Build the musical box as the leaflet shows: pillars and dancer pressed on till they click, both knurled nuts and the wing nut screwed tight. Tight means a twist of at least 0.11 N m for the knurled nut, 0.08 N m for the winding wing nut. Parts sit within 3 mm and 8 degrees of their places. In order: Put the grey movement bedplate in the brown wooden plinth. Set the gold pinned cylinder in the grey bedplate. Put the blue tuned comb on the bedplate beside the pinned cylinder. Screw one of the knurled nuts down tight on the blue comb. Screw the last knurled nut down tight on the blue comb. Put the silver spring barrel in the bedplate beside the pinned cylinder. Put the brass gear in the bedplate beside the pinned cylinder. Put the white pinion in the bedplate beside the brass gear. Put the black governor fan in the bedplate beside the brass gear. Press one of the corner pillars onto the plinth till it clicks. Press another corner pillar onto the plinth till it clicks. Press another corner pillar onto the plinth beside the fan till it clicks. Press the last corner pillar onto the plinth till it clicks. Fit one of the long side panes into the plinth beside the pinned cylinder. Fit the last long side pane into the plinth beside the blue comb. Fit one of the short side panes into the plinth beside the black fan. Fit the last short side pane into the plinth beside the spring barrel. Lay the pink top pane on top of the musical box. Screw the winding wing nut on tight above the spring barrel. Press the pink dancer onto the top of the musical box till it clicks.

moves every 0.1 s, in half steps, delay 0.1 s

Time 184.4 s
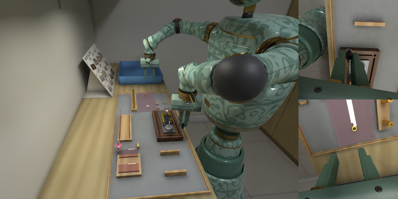C529 R507607508500600500401500488037e551534562 L541608395500600500400500507011e548528325

L463500606502488501500
L463500606502488501500
L463500605502488501500
L463498606502488501500
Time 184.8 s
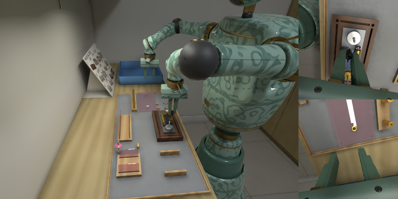C529 R507607508500600500401500488037e551534562 L532608417501600499400501498011e535527348

L461500606502490501500
L462506604502490501500
L465516597504490502500
L476538566
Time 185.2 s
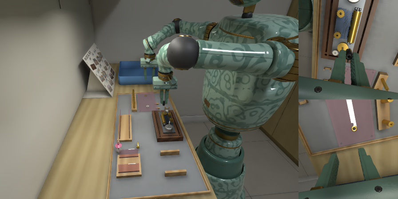C529 R507607508500600500401500488037e551534562 L524608439501600499400501491011e529529370

L488554534501496503500
L494552513501498503500
L498540504
L501520498
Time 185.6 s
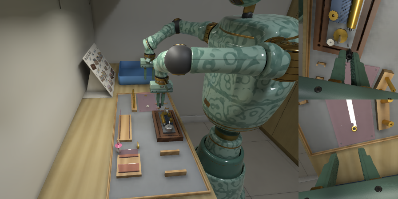C529 R507608508500600500401500488037e551534562 L521618447500600500401500488011e529537380

L501506498
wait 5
L503500499
L503502499500502500500
L503506499
